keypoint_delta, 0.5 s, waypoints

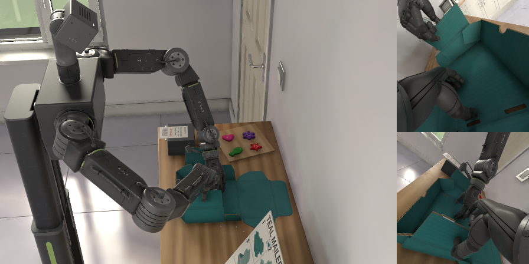R 0 1296 1358, 1 100 5, 20 -5 98, 32, tips 12 8 92, 13 68 91, 5 37 62, -8 34 56, -18 33 50. L 22 1384 1478, 0 100 0, -24 0 97, 59, tips 13 -3 104, 18 -77 105, 4 -73 104, -10 -75 102, -23 -76 91. Base. Camera 1397, -1 60 80, 100 2 0

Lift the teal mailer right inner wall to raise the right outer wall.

R505494537493492473492505463t501505498i500500500m500500501r500499500l500500500 L499514503501499496499499505t500497501i500504500m500500501r500500500l500500500 B500500500
